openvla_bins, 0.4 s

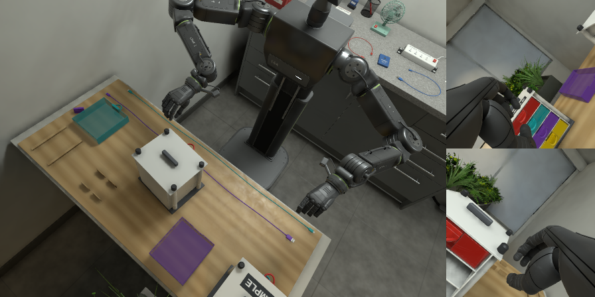R -176 -115 953, -45 73 51, -51 25 -82, 19, tips 12 24 104, 17 56 105, 3 56 105, -11 55 102, -23 57 91. L 234 189 807, -45 74 50, 67 -9 74, 15, tips 14 -20 90, 14 -59 92, 5 -36 62, -8 -34 55, -18 -33 50. Base. Camera 1010, 14 -50 -85

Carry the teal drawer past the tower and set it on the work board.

130 129 127 128 128 128 60 128 128 128 128 128 128 128 128 128 128 128 128 128 128 128 130 130 128 128 128 128 48 128 128 128 128 128 128 128 128 128 128 128 128 128 128 128 127 130 128
